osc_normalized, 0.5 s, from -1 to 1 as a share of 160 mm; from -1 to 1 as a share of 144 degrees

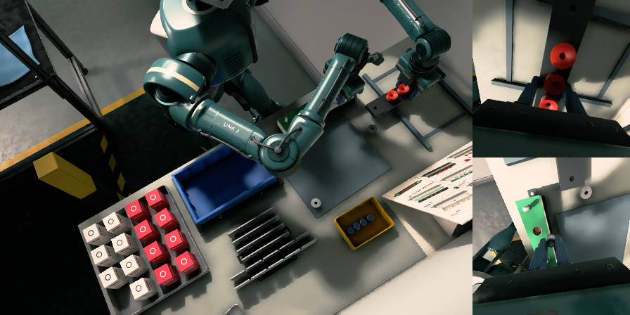R 410 13 120, 0 -1 -100, 83 -56 0, 16. L 582 149 53, 0 0 -100, 82 -57 0, 48. Base. Camera 479 -546 1028, -26 28 -92, 89 43 -13

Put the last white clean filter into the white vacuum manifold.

[-0.071, 0.133, -0.060, 0.000, 0.000, 0.000, 0.99, 0.000, 0.000, 0.000, 0.000, 0.000, 0.000, 0.31, 0.000, 0.000, 0.000]
